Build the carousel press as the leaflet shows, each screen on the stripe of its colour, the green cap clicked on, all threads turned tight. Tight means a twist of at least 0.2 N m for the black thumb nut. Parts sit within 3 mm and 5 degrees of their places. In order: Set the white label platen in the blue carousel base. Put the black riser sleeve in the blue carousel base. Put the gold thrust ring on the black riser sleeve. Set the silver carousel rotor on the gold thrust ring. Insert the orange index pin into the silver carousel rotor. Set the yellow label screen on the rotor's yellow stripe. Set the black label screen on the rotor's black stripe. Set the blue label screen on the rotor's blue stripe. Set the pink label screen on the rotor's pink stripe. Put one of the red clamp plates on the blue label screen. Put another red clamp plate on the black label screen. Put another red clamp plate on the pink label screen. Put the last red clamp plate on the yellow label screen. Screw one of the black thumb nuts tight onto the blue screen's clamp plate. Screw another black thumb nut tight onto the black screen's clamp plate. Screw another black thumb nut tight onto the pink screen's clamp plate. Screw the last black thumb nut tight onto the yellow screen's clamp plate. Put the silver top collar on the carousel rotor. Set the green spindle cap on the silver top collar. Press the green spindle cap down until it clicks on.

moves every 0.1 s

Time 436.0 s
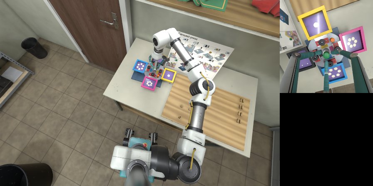C570 R525710383500600500406500467038t500474699i522512699m478513699e577649311

R499488498
R499493499
hold
hold
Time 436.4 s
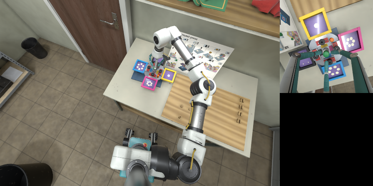C570 R525707383499600500406499467039t500474699i522512699m478513699e577648311

hold
Rt500505500i496498500m504498500
Rt500511500i491495500m509495500
Rt500511500i491495500m509494500
Rt500511500i491495500m510494500
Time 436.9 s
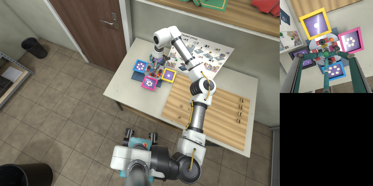C570 R525707383499600500406499467020t500484699i514508699m485509699e577648311

Rt500503499i497498499m504498499
Rt500512496i485491494m515492494
Rt500502501i498499501m502499501
hold
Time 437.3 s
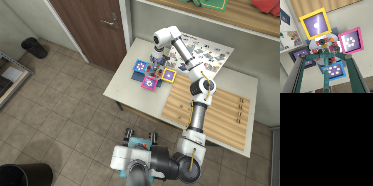C570 R525707383499600500406499467002t500492699i507504698m494504698e577648311

Rt500500501i499500500m501499500
Rt500499500i500500501m500500501
Rt500499500
Rt500499500i501501501m499501501
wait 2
R499500499
R499502499
R499504499
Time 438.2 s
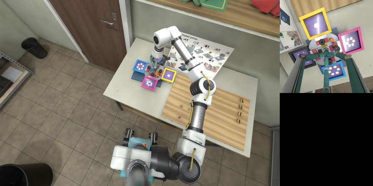C570 R525707383499600500406499467005t500491699i507504699m493504700e577648311

R499505499
R499505499
R499505499
R499507499
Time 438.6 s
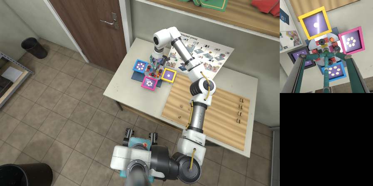C570 R525708383499600500406499467004t500491699i507504699m493504699e577649311

R499508499m499501501
R500510499
R500512499i499500500m499500501
R500513499t500505499i494497498m505497499
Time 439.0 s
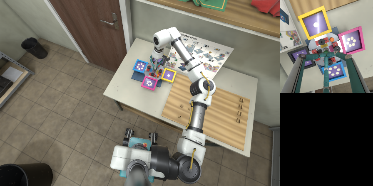C569 R525708384499600500406499467004t500491699i508504699m493504698e577649312

Rt500509497i489494496m510495497
Rt500510496i487493495m512494495
hold
Rt500510497i486492495m513493495
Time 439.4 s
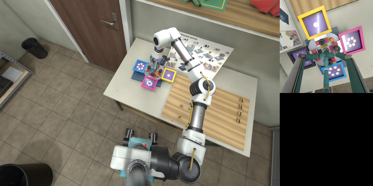C569 R525709384499600501406499467002t500492698i506503698m493503698e577649313

Rt500513495i484491493m517490493
R500511499t500515495i482490493m519490493
R499505499t500508497i489493495m509495496
R499496500t500496501i502500500m497502500
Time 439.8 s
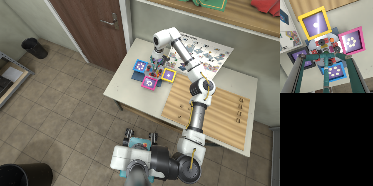C569 R525709384499600500406499467000t500494697i505504697m497502697e577649313

R499482500t500489502i510504502m488507502
R499467499t500487503i511505503m488507503
R499460498t500492501
R499467497
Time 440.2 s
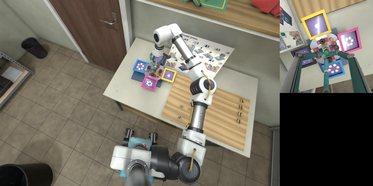C570 R525701383499600500406499467023t500481700i515508700m485508700e576645311

R499481498
R499491499
hold
hold
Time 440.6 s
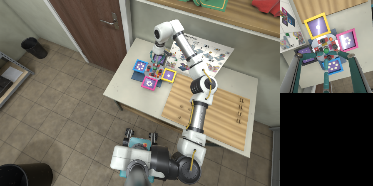C570 R525697383499600500406499467024t500481699i516509700m484509700e576643311

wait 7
R500494498
R502488495
R513484486
R525487475500498500500
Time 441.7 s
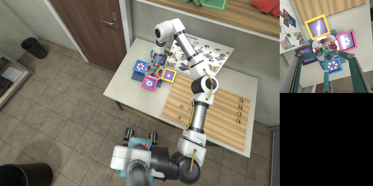C570 R527694381500600500406499467024t500481699i516509700m484509700e577641310

R539500464500493500500
R547514457500488500500
R551526454500483500500
R552532453500480500500
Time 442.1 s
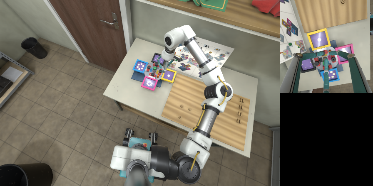C570 R539695371500600500409500459024t500481699i516509700m484509700e596645302

R551535453499480499500
R548539455499482499500
R539543462499487499500
R530544471
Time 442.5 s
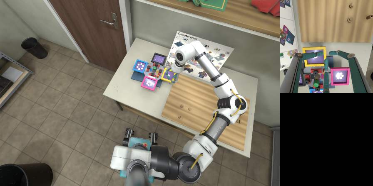C570 R557710355500600501421500439024t500481699i516509700m484509700e613653288

R517537482
R508527491
R502515496
R500507498500500500500
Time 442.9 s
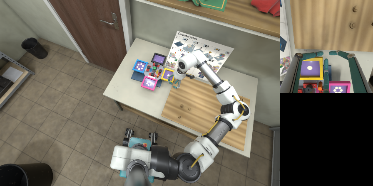C570 R562720351500600500423500437024t500481699i516509700m484509700e618658283

hold
hold
hold
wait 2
R499499500
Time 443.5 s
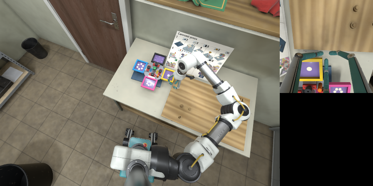C570 R562721351500600500423500437024t500481699i516509700m484509700e618658283

R499499502
R500499503
R501498504
R501498504
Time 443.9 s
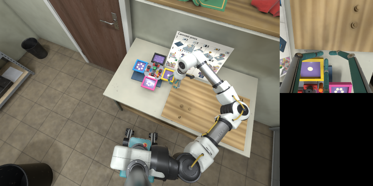C570 R562721352500600500423500437024t500481699i516509700m484509700e618658283

R501498504
R501499504
R501499504
R500499504
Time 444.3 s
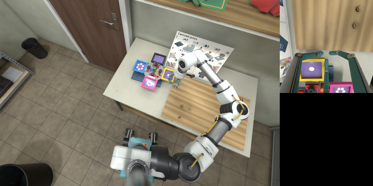C570 R563721354500600500423500437024t500481699i516509700m484509700e617658284

R500499504
R500499503
hold
hold
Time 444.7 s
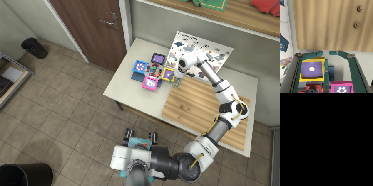C570 R563721355500600500423500437024t500481699i516509700m484509700e617658284

hold
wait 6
R497494495t500495501i505503500m495503500
R496487492t500489501i510506500m490506500
R496470492t500485500i514508499m486508499
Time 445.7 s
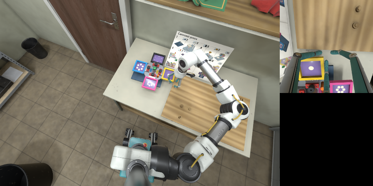C570 R563719353500600500423500437041t500473700i523513700m477513700e617658284

R497452494t500484500i515509500m485509500
R494437495t500484500i515509500m485509500
R488429491t500489500e495462504
R478431483m495503500e494453502
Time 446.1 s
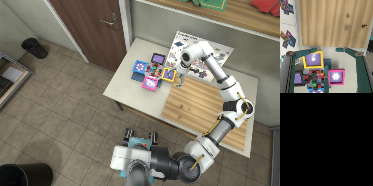C570 R560699351500600500423500437079t500454700i540523700m461523700e616650284

R468436474e493447499
R461448467e492452498
R458460464e492461498
R464474470
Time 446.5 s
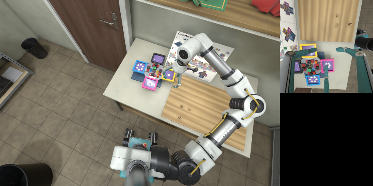C569 R550684343500600501423501437080t500454700i540523700m460523700e613633284

R473483478
R485491487
hold
hold
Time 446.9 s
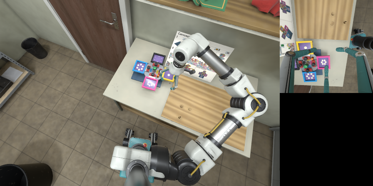C570 R544680337500600500423500437080t500454700i540523700m460523700e612629285

hold
hold
hold
hold
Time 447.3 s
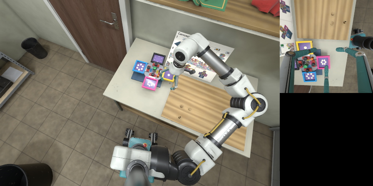C570 R544680337500600500423500437080t500454700i540523700m460523700e612629285

hold
hold
hold
hold
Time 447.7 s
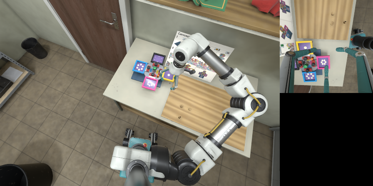C570 R544680337500600500423500437080t500454700i540523700m460523700e612629285

done
